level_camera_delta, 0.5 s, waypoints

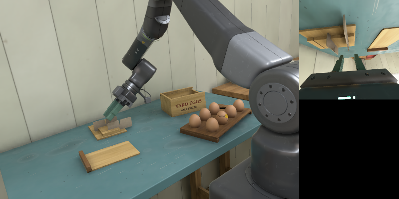R -196 328 881, -70 63 -33, 43 0 -90, 34. Base. Camera 405, -3 30 95, 99 11 0

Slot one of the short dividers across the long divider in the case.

R504498502481499538500 B500500500
